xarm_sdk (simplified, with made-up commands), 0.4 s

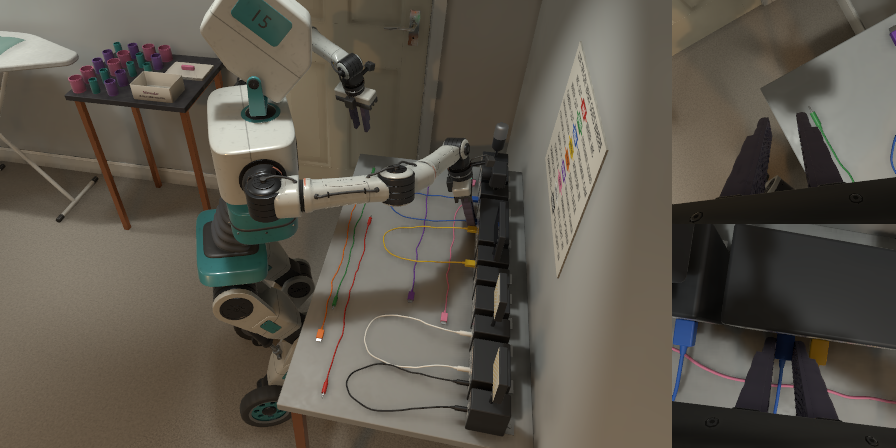R 659 -108 49, 28 -12 -95, -41 -91 0, 19. L 410 288 171, 20 21 -96, 71 -70 0, 29. Base. Camera 32 -1232 1159, 13 72 -68, 98 -20 -2
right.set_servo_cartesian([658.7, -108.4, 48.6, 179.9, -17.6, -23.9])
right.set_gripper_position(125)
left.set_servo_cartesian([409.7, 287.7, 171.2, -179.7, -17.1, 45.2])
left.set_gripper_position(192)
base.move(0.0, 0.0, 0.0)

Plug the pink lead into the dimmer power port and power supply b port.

right.set_servo_cartesian([657.1, -107.6, 52.7, 179.7, -17.6, -24.0])
right.set_gripper_position(225)
left.set_servo_cartesian([409.4, 287.7, 171.3, -179.7, -17.1, 45.2])
base.move(0.1, 0.0, 0.0)
